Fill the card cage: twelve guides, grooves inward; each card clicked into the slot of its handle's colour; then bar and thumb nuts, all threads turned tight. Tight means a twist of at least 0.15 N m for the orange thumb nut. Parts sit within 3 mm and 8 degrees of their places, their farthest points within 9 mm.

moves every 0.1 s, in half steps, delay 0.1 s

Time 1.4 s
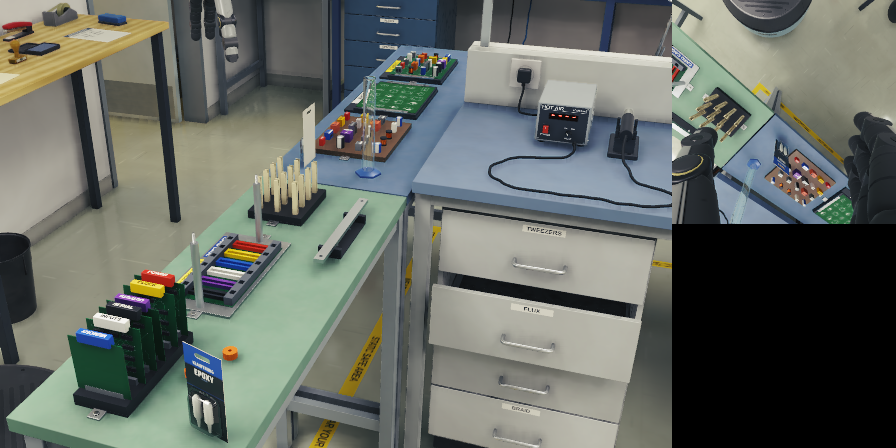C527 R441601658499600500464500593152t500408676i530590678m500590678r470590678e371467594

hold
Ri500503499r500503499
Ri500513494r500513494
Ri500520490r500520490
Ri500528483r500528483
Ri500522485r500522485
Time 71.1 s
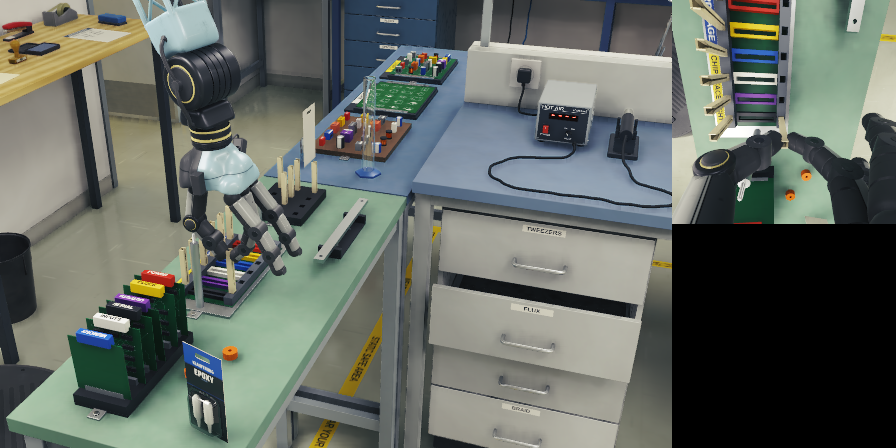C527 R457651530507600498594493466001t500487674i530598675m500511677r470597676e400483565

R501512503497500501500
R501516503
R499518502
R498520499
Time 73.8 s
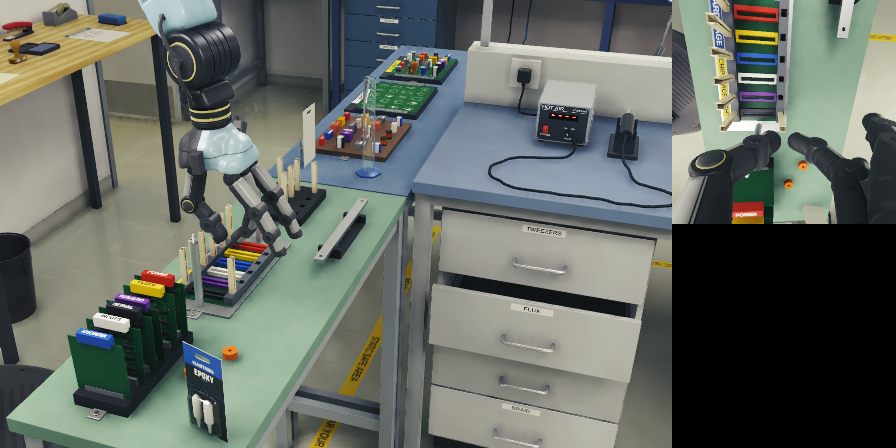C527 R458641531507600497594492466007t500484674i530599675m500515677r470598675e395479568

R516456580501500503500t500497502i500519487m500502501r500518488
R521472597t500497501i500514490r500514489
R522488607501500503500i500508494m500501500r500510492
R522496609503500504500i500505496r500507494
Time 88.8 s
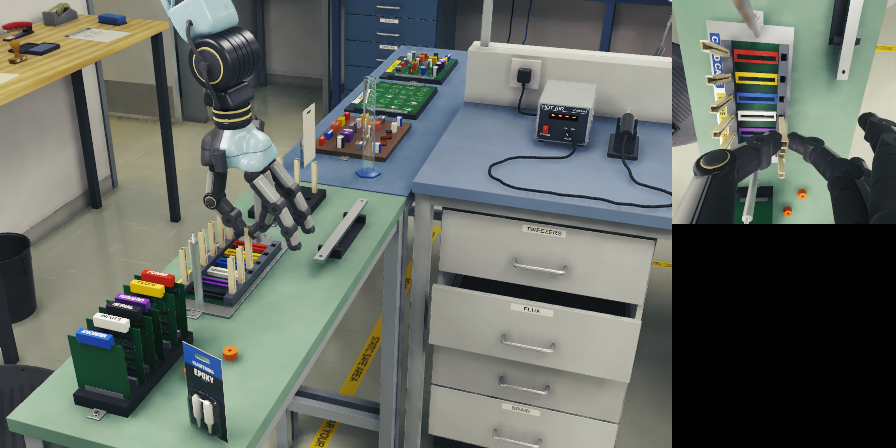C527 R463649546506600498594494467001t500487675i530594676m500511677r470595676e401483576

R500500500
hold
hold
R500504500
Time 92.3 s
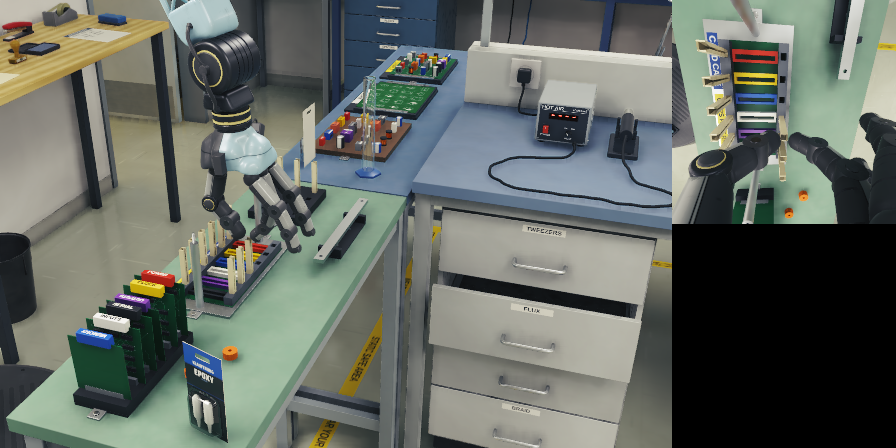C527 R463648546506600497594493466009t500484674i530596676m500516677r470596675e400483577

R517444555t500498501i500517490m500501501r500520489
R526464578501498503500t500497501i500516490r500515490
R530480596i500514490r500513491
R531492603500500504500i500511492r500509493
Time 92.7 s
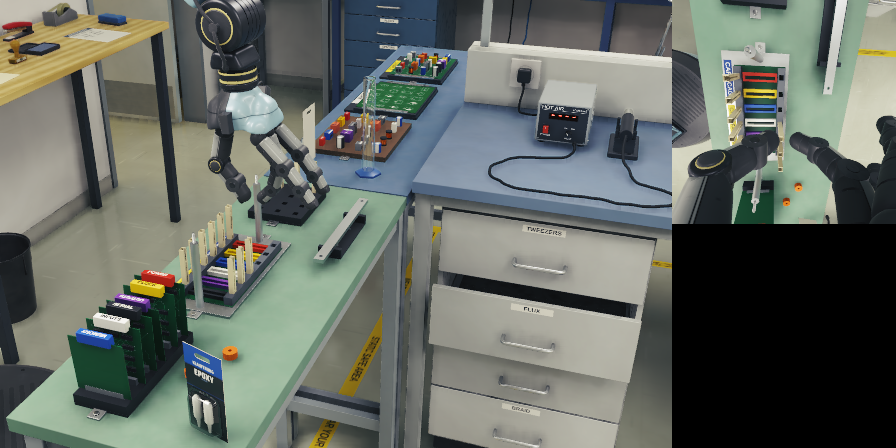C527 R466636556506600498594493466012t500482675i530612666m500517678r470615665e393477584

R532498606i500508494r500507494
R533500604503500504500
R531500603503500504500r500501499
R531502603503500504500i500501499
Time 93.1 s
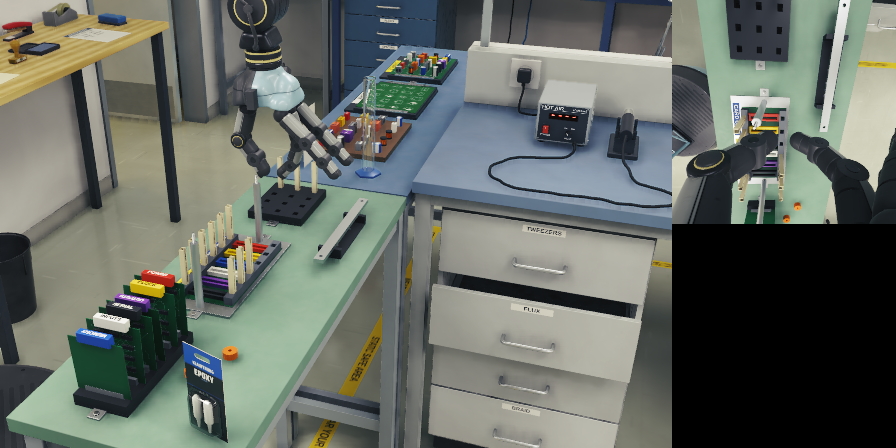C527 R473635578503600498594496466013t500481675i530624658m500517678r470623658e394480596

R532502606
R533500604502500501500
R534500602503500504500i500502498
R531508603
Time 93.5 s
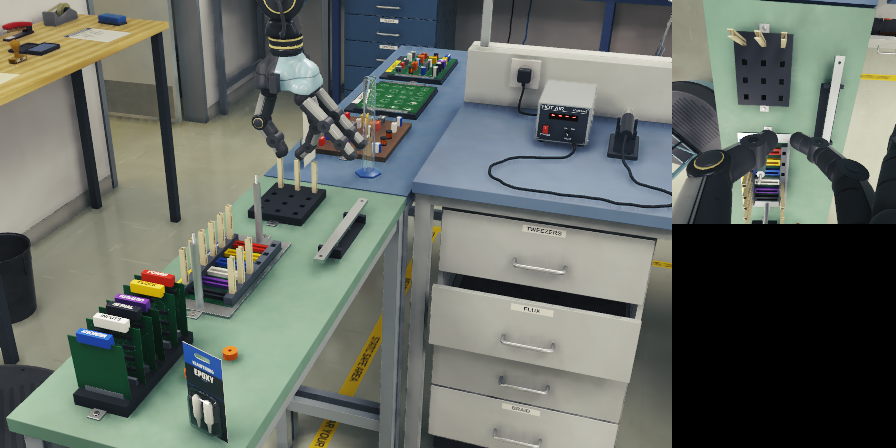C527 R480635600501600499594498466013t500481675i530623659m500517678r470624657e396484607

R531516598
R527530589
R522544573502500501500i500503497
R513558545
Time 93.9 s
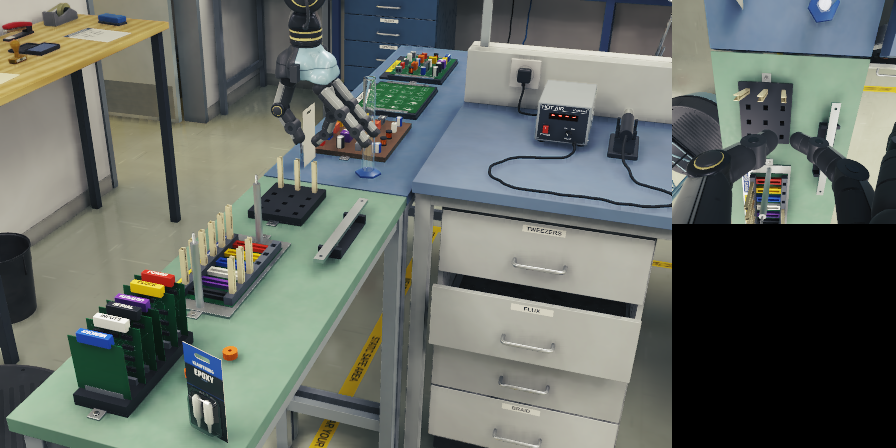C527 R486638621499600499594500466013t500481675i530623659m500517678r470624657e400492617

R508562520
R500552504
R500538500
R498522499
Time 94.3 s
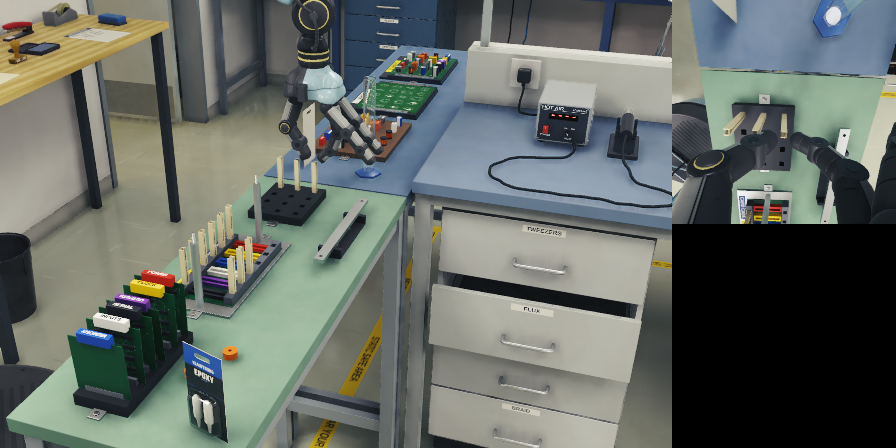C527 R488650627498600499594501466013t500481675i530622659m500517678r470624657e407500621

R499514497t500501501i500502498m500498500
R501510498t500504501m500494500
R500508500t500504500
Rt500506500m500494500
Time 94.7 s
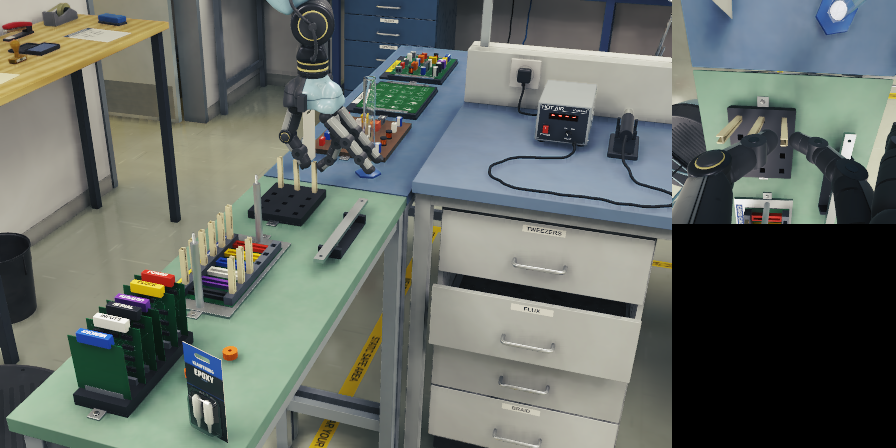C527 R488654627499600500594501466011t500481676i530622660m500515678r470624657e408502621

Rt500503500m500497500
Rt500511495i500501499m500482491r500497503
Rt500522489i500498502m500466480r500493506
R500498500t500530482i500494505m500455469r500493506
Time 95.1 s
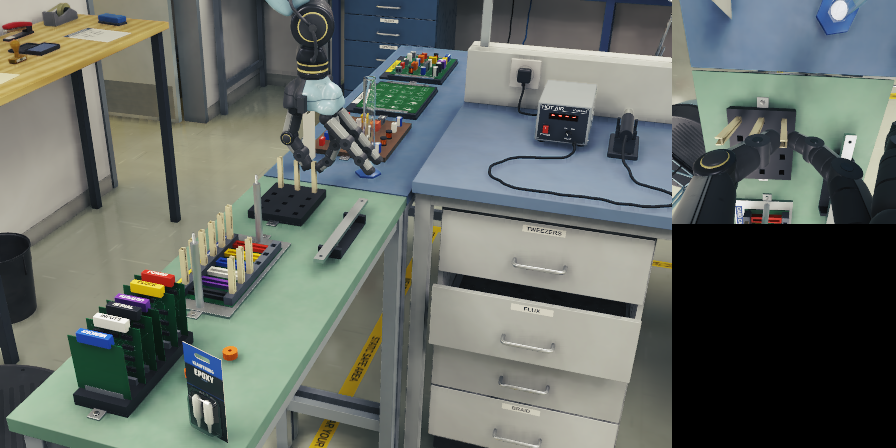C527 R488654627499600500594501466004t500485676i530621660m500512679r470624657e408502621

R500484500t500529483i500492506r500492506
R499466497i500492506r500492506
R496446491i500493505r500492506e473470496
R495434479i500493504r500492505
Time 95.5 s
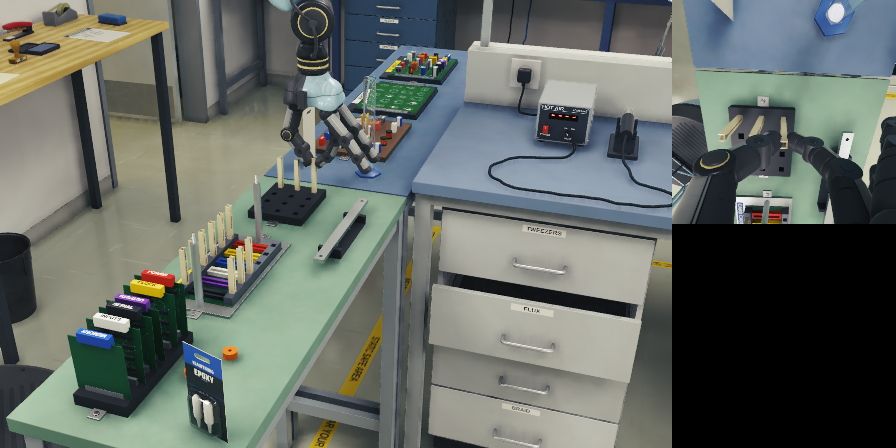C527 R488651627499600500594501466001t500487675i530613667m500511678r470615665e407500621

R487434458t500528485i500494504m500455470r500492505
R480444432i500495503r500493504
R472460412499500497500i500494503r500492504
R470472403i500496502r500493504
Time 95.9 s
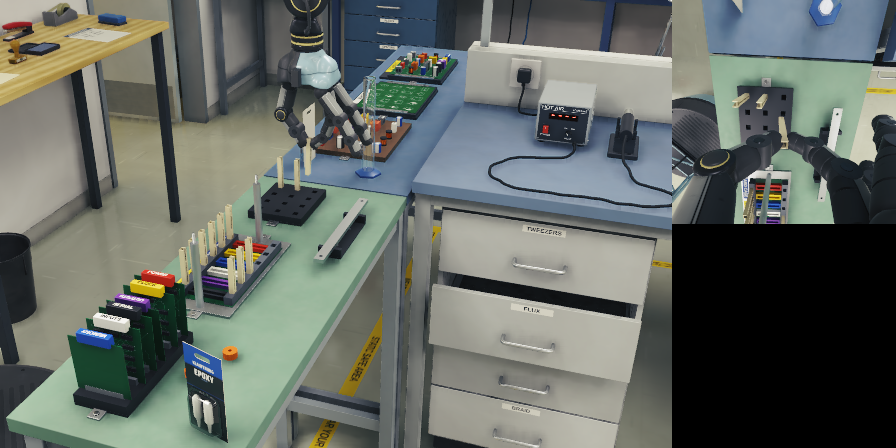C527 R486638618499600500594501466001t500487675i530606671m500511678r470605671e400491615

R469484395499500497500i500496502r500494503
R469492393498500499500i500496502r500495502
R469496393496500498500
R468498394497500496500i500497501r500497501
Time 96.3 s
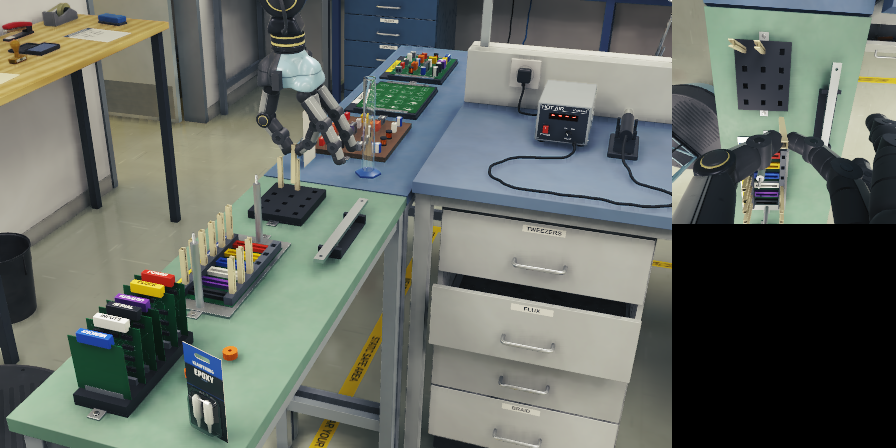C527 R479634597502600500594498466001t500487675i530601674m500511678r470597675e396483604

R468500394i500497501
R468502394499500497500
R468508394i500497501
R468516399498500499500
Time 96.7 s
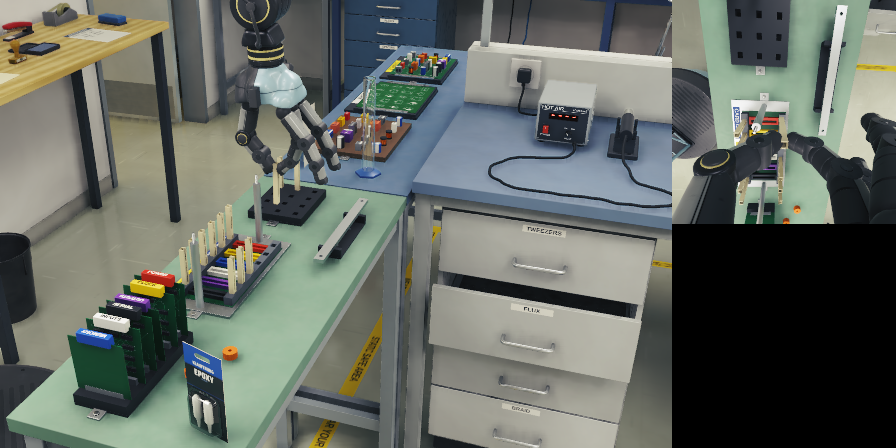C527 R472634574504600499594496466001t500487675i530596676m500511678r470595676e393479593

R473532411498500499500
R478546431
R487552460498500499500
R496548482
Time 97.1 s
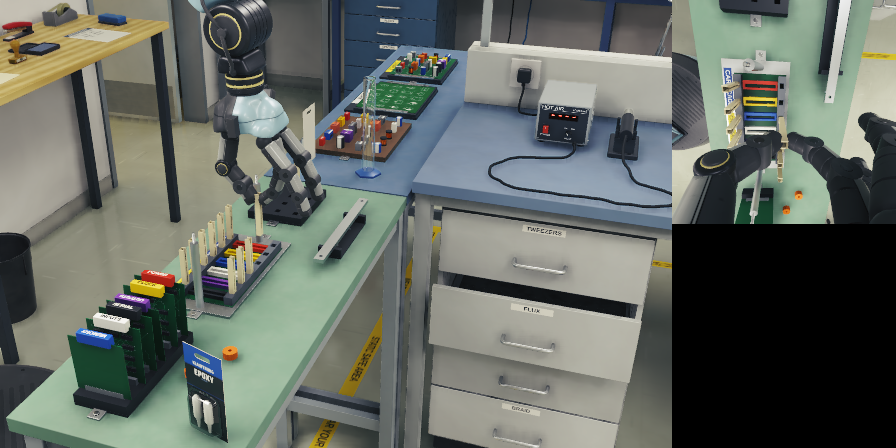C527 R466640556505600498594495467001t500487675i530594676m500511678r470595676e396480582

R499534497
R500522500
hold
R500502500
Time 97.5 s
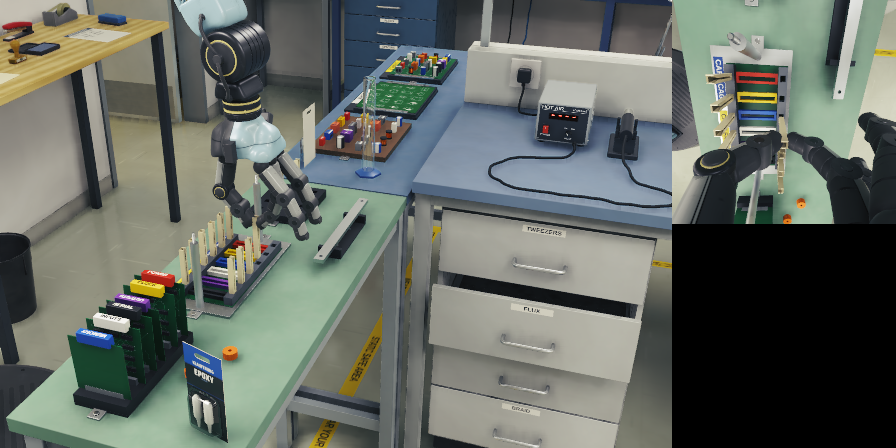C527 R466648553505600498594494467001t500487675i530594676m500511678r470595676e401484580

hold
hold
R500502500
R500506500
R500510500
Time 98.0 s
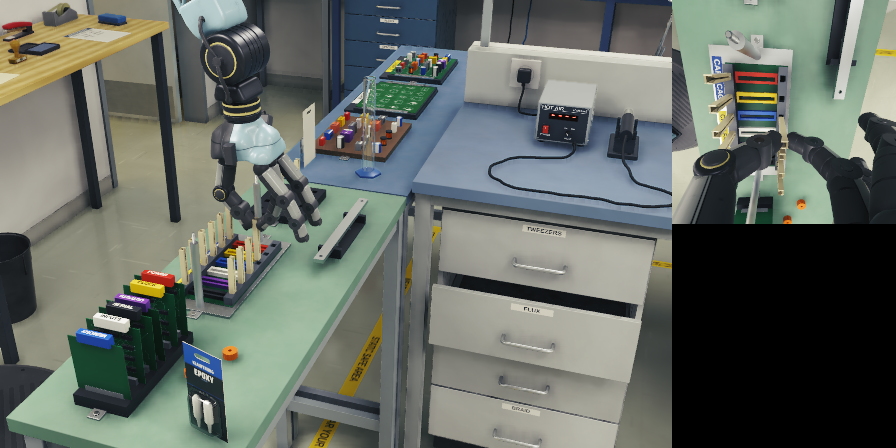C527 R466649553506600498594494467001t500487675i530594676m500511678r470595676e401484580

R500512500
R499512502
R499512502498500499500
R499512502
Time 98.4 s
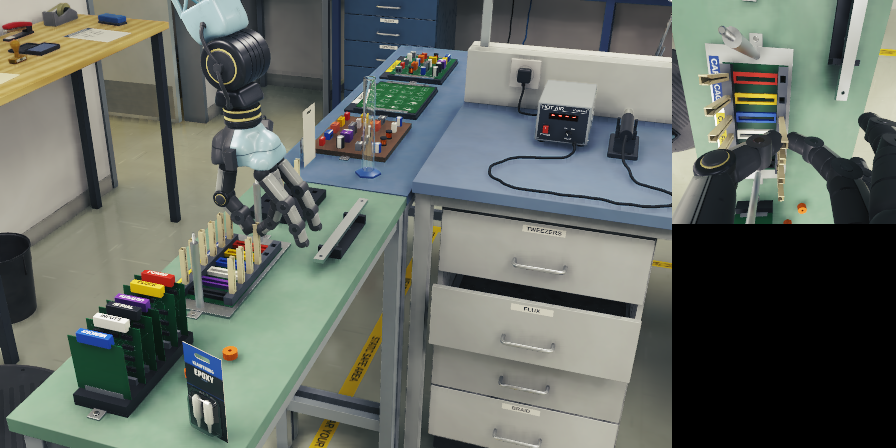C527 R466651553506600498594494466001t500487675i530594676m500511678r470595676e403485580

R499514502
R500516500
R499516502
R499518502
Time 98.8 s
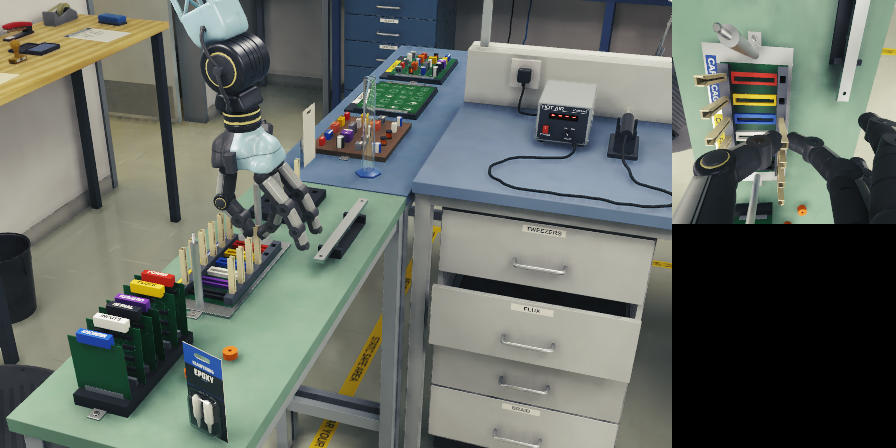C527 R466653553506600497594493466001t500487675i530594676m500511678r470595676e404486580

R497520501
R498522499
R499522502
R499524502
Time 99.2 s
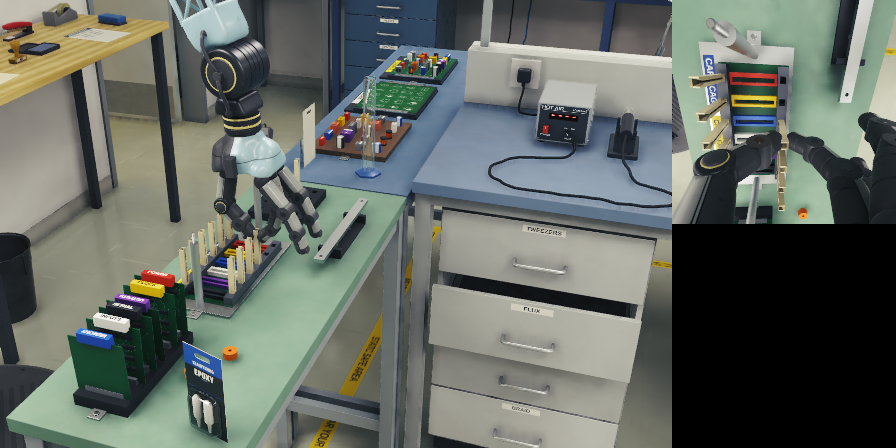C527 R466655554506600497594493466001t500487674i530594676m500511677r470595676e405487580

R502502501500500500500
R500500500
hold
hold
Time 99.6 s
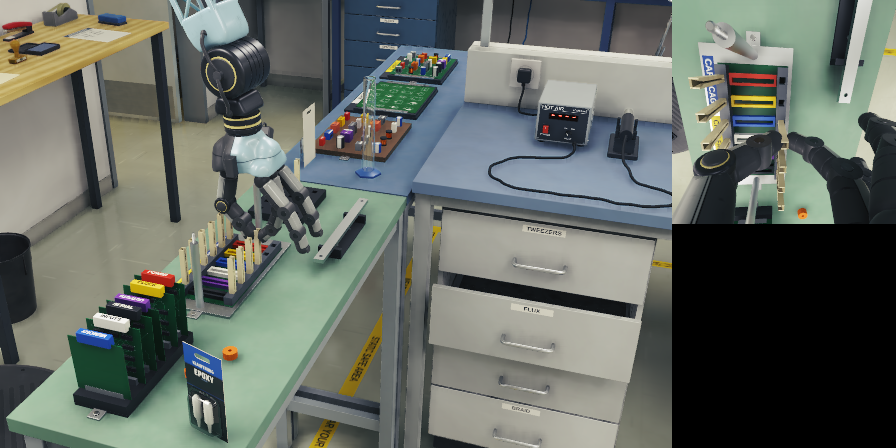C527 R466654554506600497594493466001t500487675i530594676m500511678r470595676e405487580

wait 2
R498504499t500527485m500457472
Rt500513494m500478489
R497502501t500499500m500499500
Rm500500501
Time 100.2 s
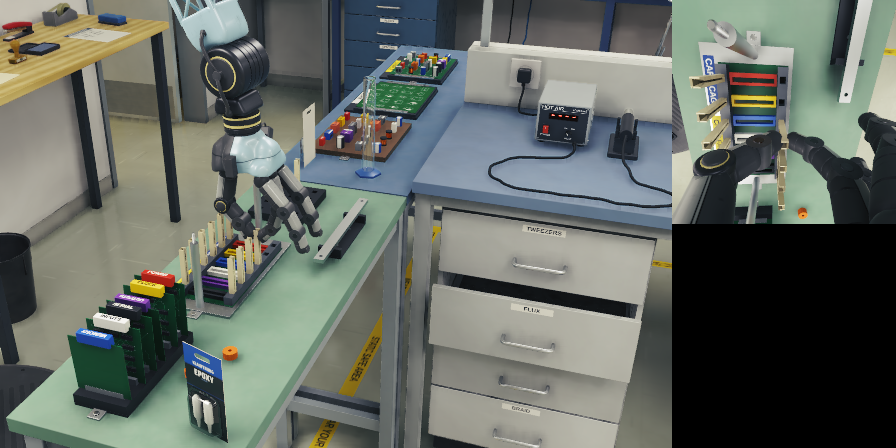C527 R466654554506600497594493466001t500487675i530594676m500512678r470595676e405487580

Rt500499500m500500499
Rm500500499
R500500500t500499500m500500499
R500488500t500496500m500502500
R500470500t500496500m500502500
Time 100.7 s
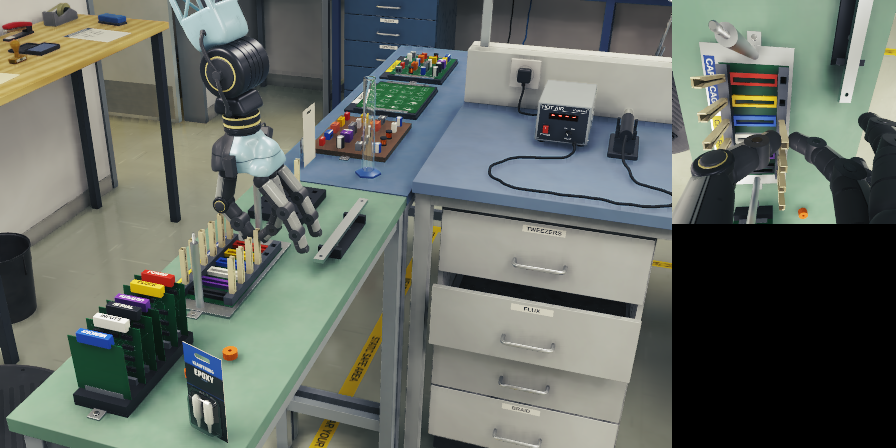C527 R466654554506600497594493466006t500485675i530594676m500514678r470595676e405487580

R500444500
R500426504i500513494m500502500r500512494
R504424520t500499501i500520489r500520489
R506436541i500523486r500520488
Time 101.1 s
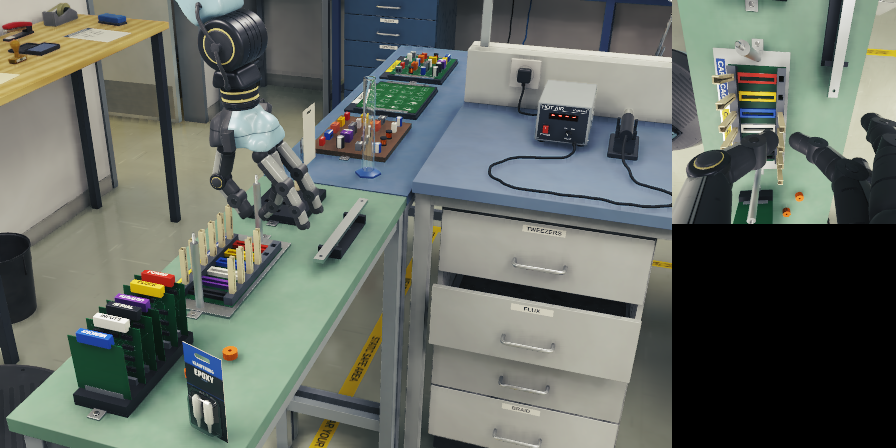C527 R466642554507600497594493466012t500481675i530601674m500516678r470601674e398481582

R513454569501500503500i500515489m500501500r500516489
R516468589i500511491r500512491
R520482599500500504500i500507494r500508493
R520492604
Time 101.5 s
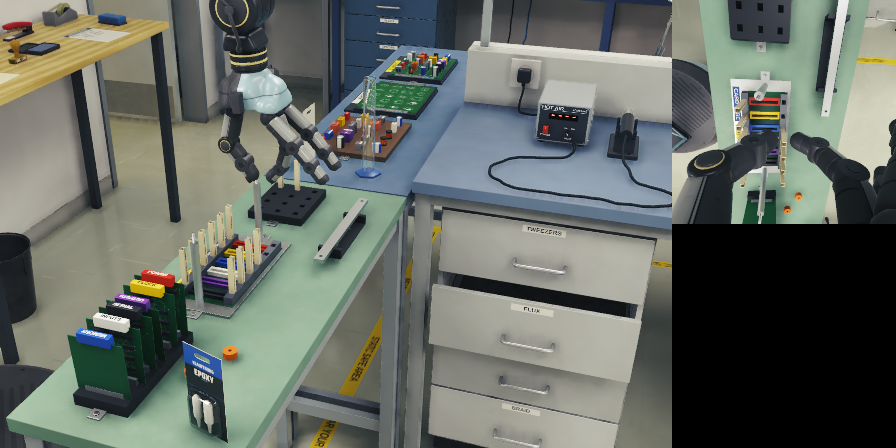C527 R469632570506600497594494466013t500481676i530621660m500517678r470621660e390477589

R519500606503500504500r500502498
R517500605503500504500i500501499
R518500603503500504500
R519500606
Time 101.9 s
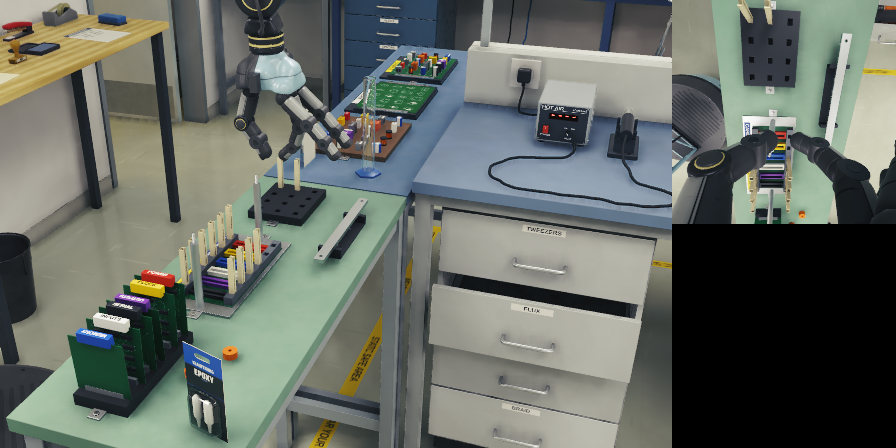C527 R473632592503600498594497466013t500481676i530624657m500518678r470624657e391479600

R520504604503500504500
R518510603
R519518601
R517528596502500501500
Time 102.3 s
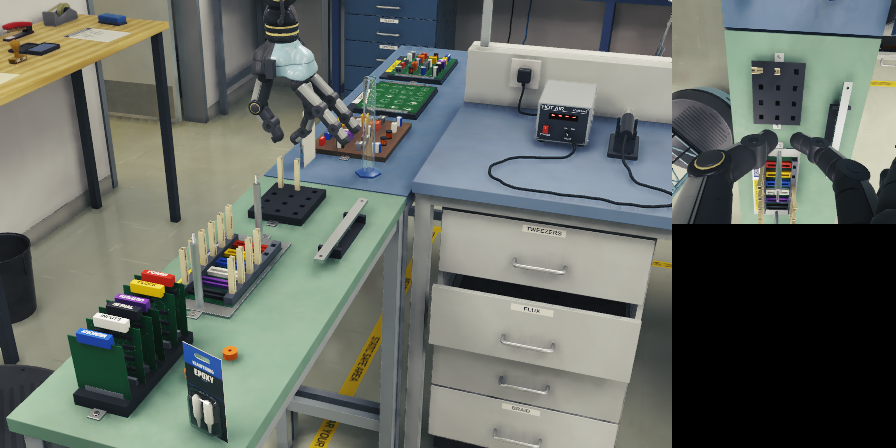C527 R477633614500600499594499466013t500481676i530624657m500518678r470624657e392483610

R514542579
R511554559502500501500
R505562534
R502560514
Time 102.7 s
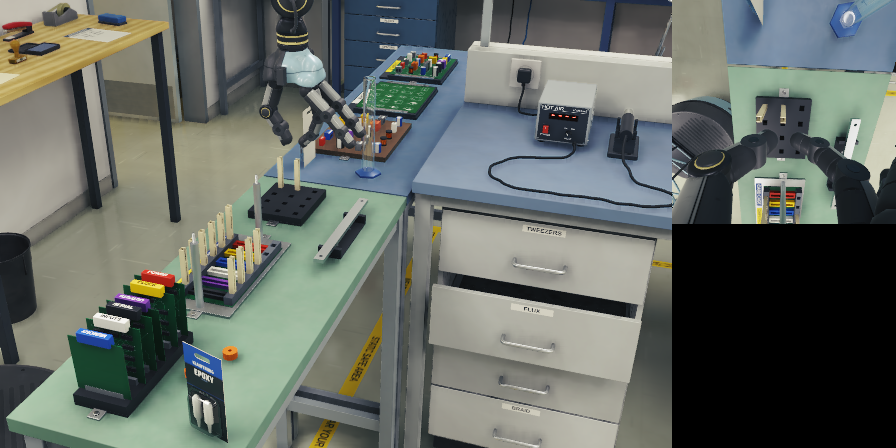C527 R479643629499600499594501466013t500481676i530624657m500518678r470624657e397491620

R501550503
R500534500
R499522497
R499514497t500502500m500498500
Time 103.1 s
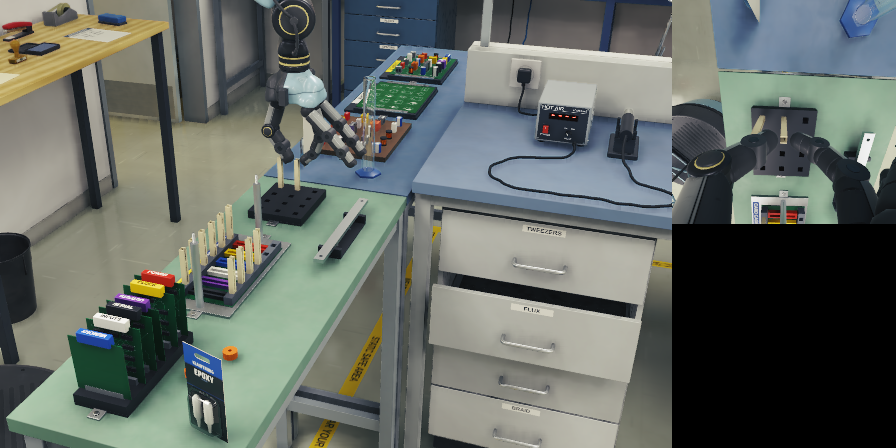C527 R480653630499600499594500466013t500481676i530624657m500518678r470624657e403497622

R500508500t500505500m500495500
R500506500
Rt500505500m500495500
Rt500502500m500495500
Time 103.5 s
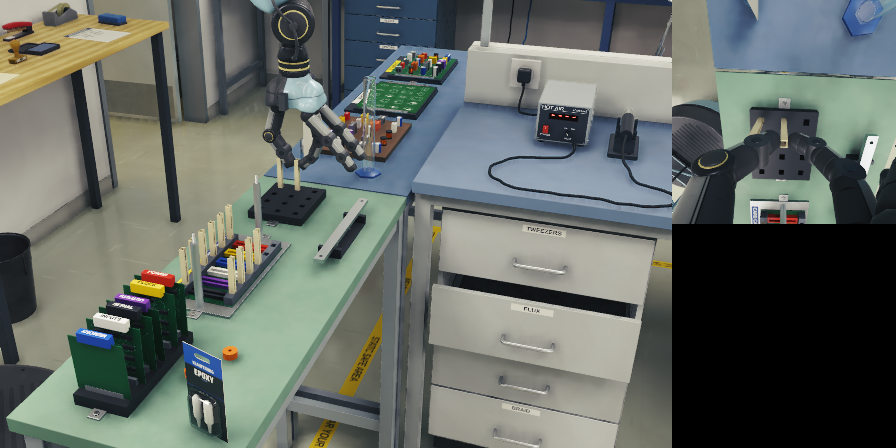C527 R480654630500600500594500466006t500484676i530624657m500514678r470624657e404498622

Rt500510496i500497502m500484493r500497502
Rt500521489i500493506m500467481r500493506
R500498500t500530482i500492506m500457470r500492506
R500486500t500529483i500492506m500458472r500492506
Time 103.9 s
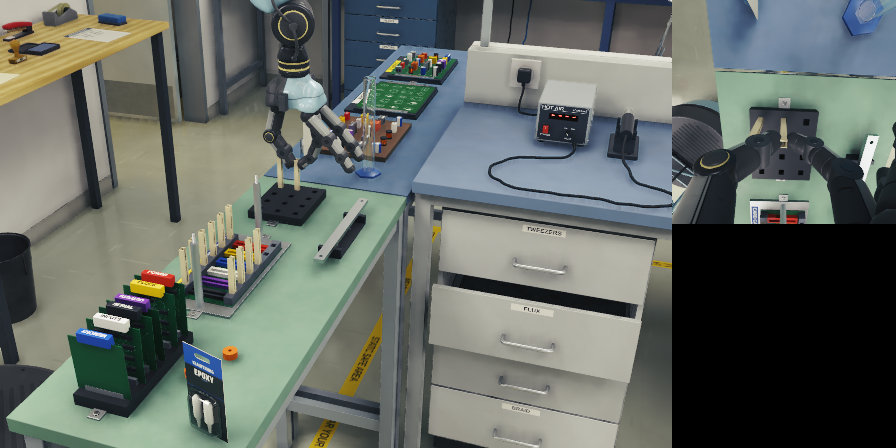C527 R480654630500600500594500466001t500486675i530620660m500511677r470620661e404498622

R500468500t500529484i500492506m500457472r500492506
R499448493i500492505r500492505
R497432483i500492505r500492505
R494432463i500492505r500492505e464458478
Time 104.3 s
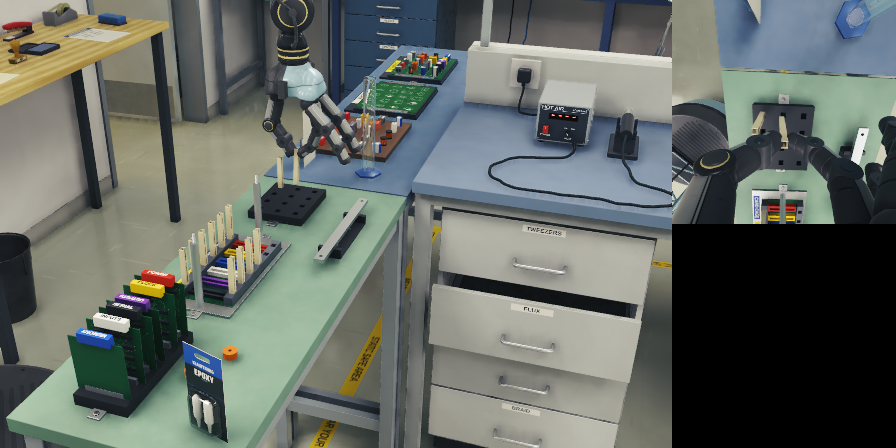C527 R479646629500600500594500466001t500487675i530610667m500511677r470610668e401494621

R490440444i500492504r500492505
R488452425501500498500i500493504r500492504
R487462406499500497500i500493504r500492504
R484474398r500493504
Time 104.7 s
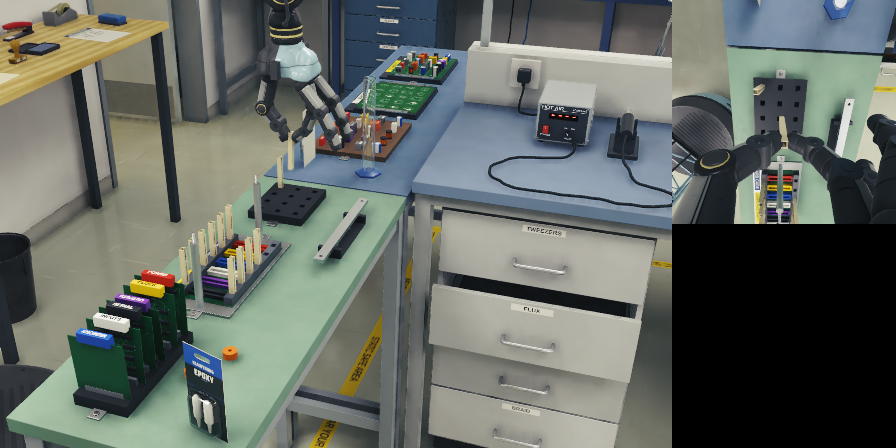C527 R477634616501600500594499466001t500487675i530601672m500511677r470601673e394485614

R482484397496500498500i500494503r500495503
R483492395497500496500
R484496394
R484502394499500497500
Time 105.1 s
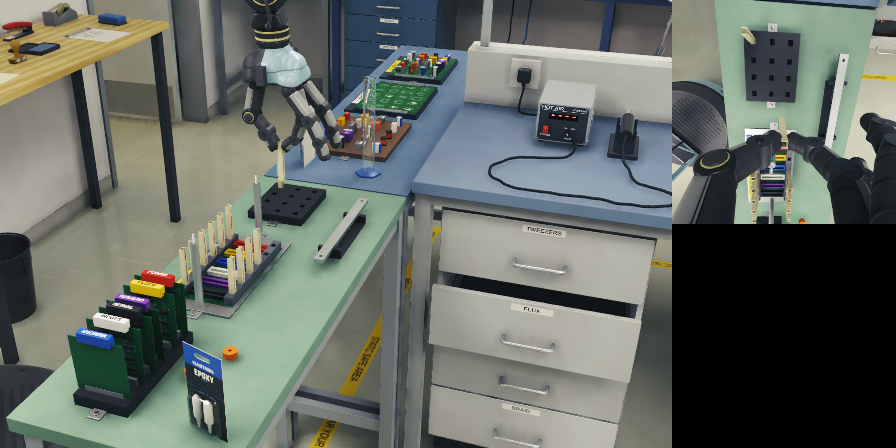C527 R474631594503600499594496466001t500487675i530595676m500511677r470595676e391479603

R486508394497500496500
R482518397
R484528403498500499500
R487544420498500499500
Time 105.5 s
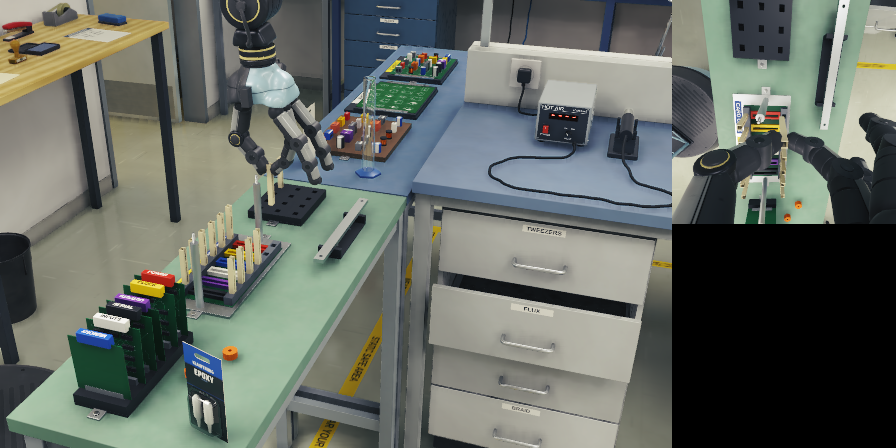C527 R470634572505600498594495466001t500487675i530595676m500511677r470595676e391478592

R491554442
R496556469
R497548487
R498532499
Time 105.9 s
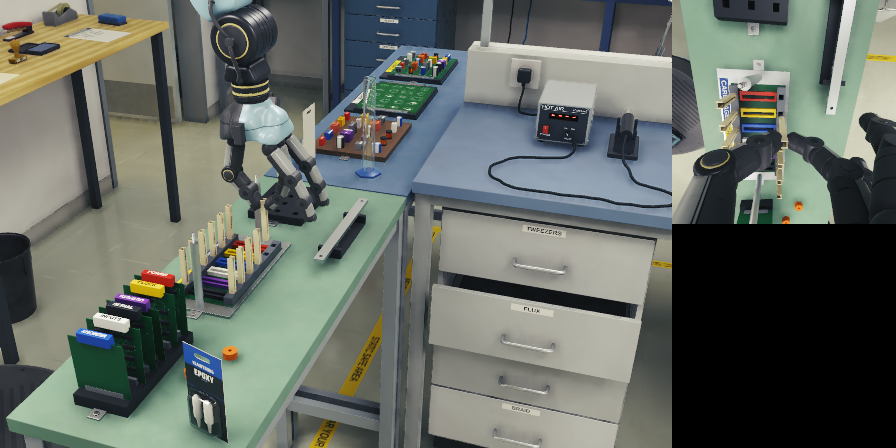C527 R469645561505600498594494466001t500487675i530595676m500511677r470595676e398482585

R500520500499500497500
R500508500
hold
hold
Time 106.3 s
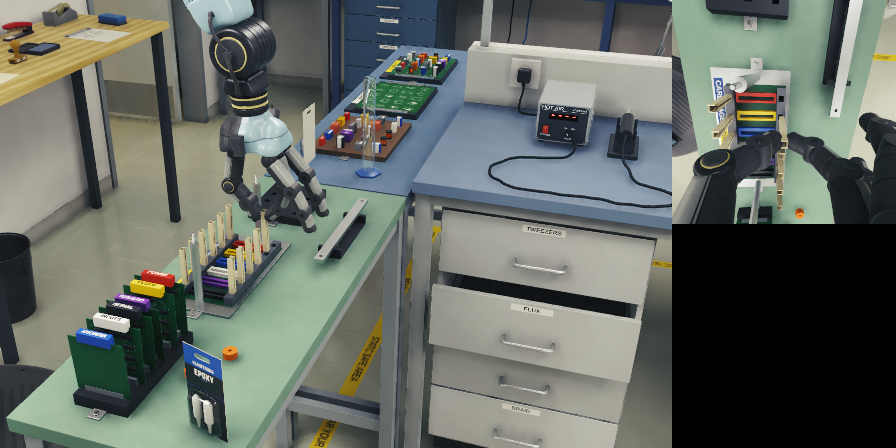C527 R468649561506600497594493466001t500487675i530595676m500511677r470595676e402484585

R500500500
hold
R498504499
R498508499
R498512499
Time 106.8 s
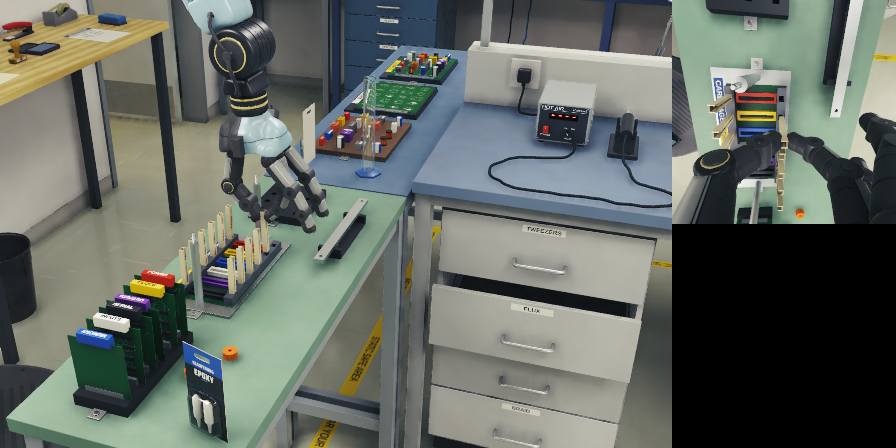C527 R468649561507600497594493466001t500487675i530595676m500511677r470595676e402484584

R500512500
R502512501499500502500
R502510501
R501516503501500503500
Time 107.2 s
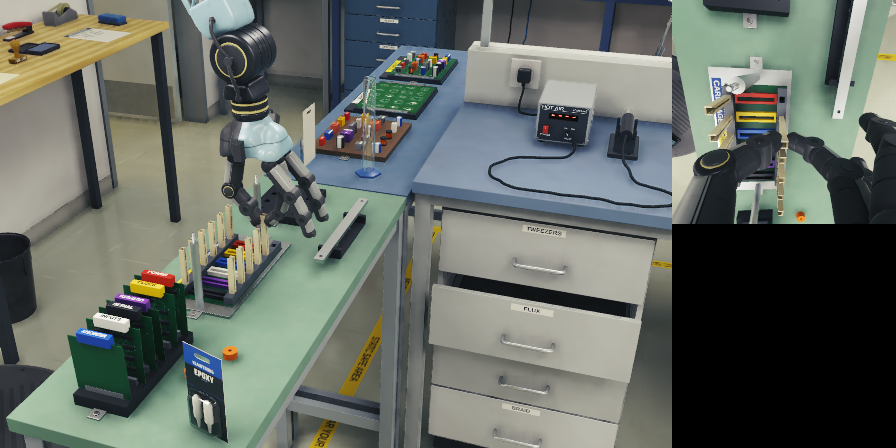C527 R468651561506600497594493466001t500487675i530595676m500511677r470595676e403485585

R500518500501500503500
R500518500499500502500
R497520501
R497524501
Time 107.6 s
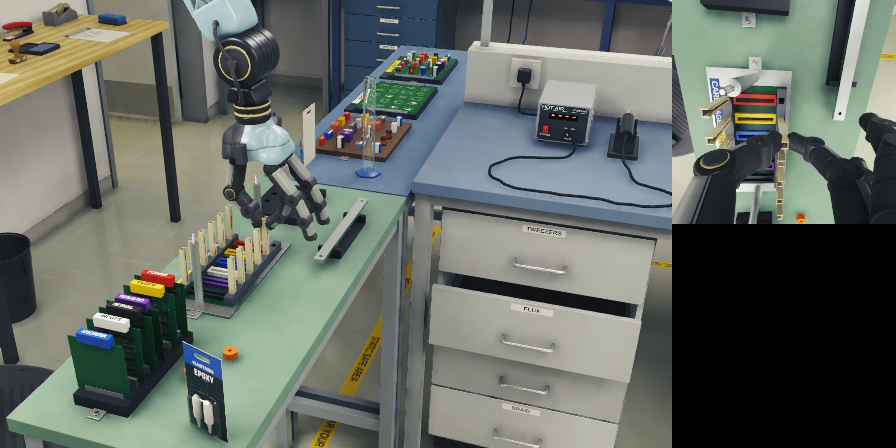C527 R469652561505600497594494466001t500488674i530595676m500511677r470595676e405487585

R497526501
R497528501
R497528501
R498528499
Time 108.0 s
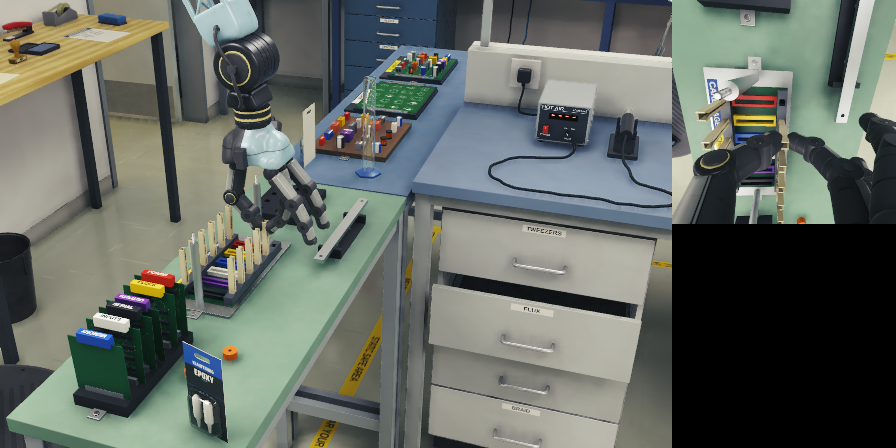C527 R469655561505600497594494466000t500488674i530595676m500512677r470595676e406488585

R500500500
hold
hold
hold
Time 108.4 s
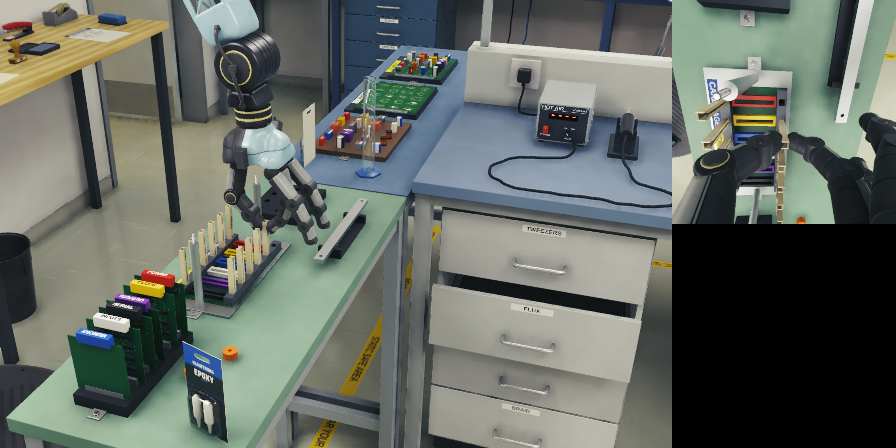C527 R469654561505600497594494466001t500488674i530595676m500512677r470595676e406488585

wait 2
R497502501t500515493m500476488
Rt500499500m500499500
Rm500500501
R498502499t500499500m500500499
Rm500500499
R498500499t500499500
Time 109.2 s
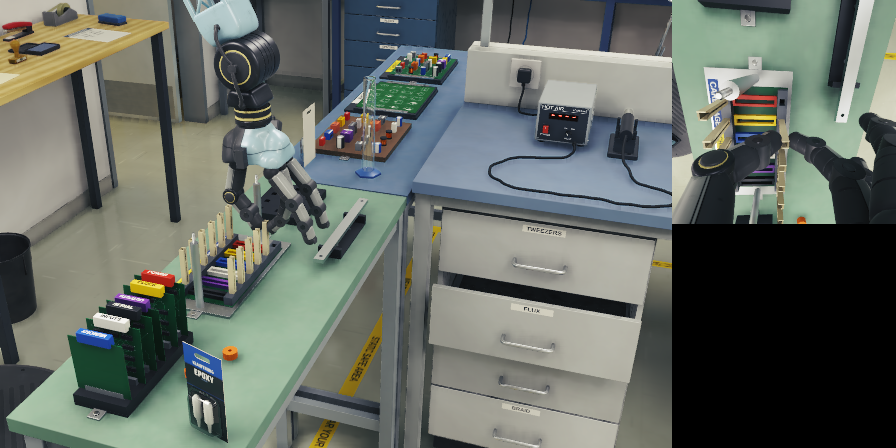C527 R469654561505600497594494466005t500486675i530595676m500514678r470595676e406488585

R500486500t500497500m500501500
R500468500m500501500
R499440502t500497500m500501500
R499422506t500499500i500505498m500502500r500505497
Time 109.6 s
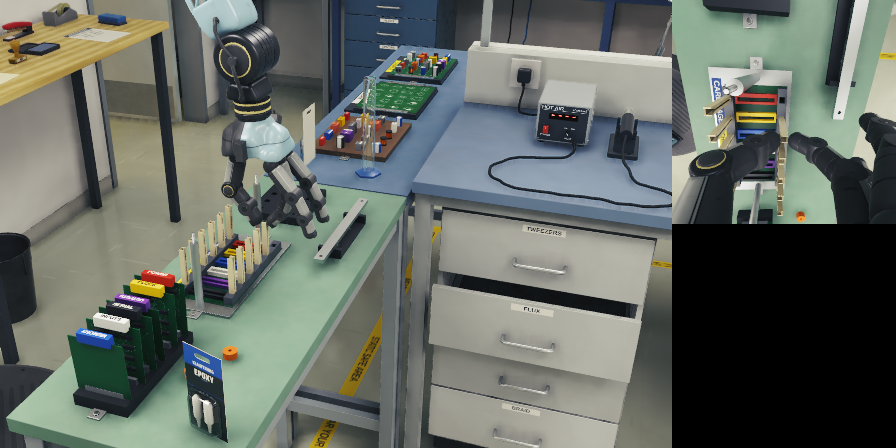C527 R468650561505600497594495466008t500483675i530595676m500515678r470595676e404486585

R501422525t500499500i500517491r500516491
R502436550t500499501i500520489r500520489
R504456578501500503500t500498501i500519488r500519488
R503472597i500514489r500514489
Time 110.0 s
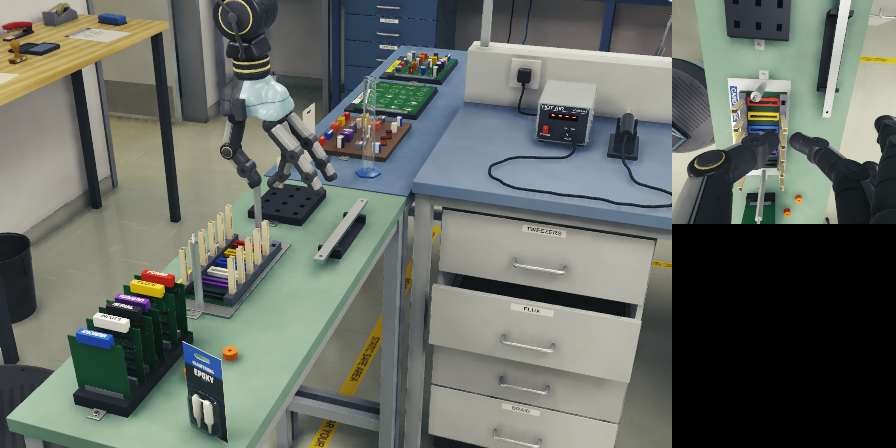C527 R469635569505600497594494466011t500482675i530612667m500517678r470612667e393478589

R503486606501500503500i500509492r500506495
R504494609503500504500i500506495
R505500612503500504500i500504497r500505496
R505502612503500504500r500505496
